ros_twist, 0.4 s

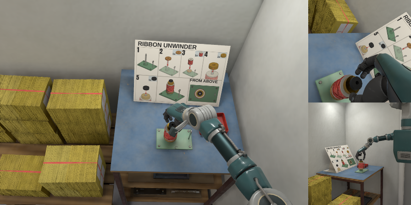R 565 -296 959, 1 -1 -100, 82 58 1, 40, tips 15 19 124, 24 74 125, 6 74 125, -10 40 66, -22 39 59. Base. Camera 86 -192 1821, 56 -2 -83, 1 -100 4

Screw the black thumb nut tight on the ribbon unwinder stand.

twist: {linear: {x: -0.001, y: 0.002, z: 0.000}, angular: {x: -0.02, y: 0.01, z: 1.71}}
gripper: {position: 0.040}
thumb: {thumb_x: 0.000, thumb_y: 0.000, thumb_z: 0.000}
index: {index_x: 0.000, index_y: 0.000, index_z: 0.000}
middle: {middle_x: 0.000, middle_y: 0.000, middle_z: 0.000}
ring: {ring_x: 0.000, ring_y: 0.000, ring_z: 0.000}
little: {little_x: 0.000, little_y: 0.000, little_z: 0.000}
cmd_vel: {linear: {x: 0.000, y: 0.000}, angular: {z: 0.000}}
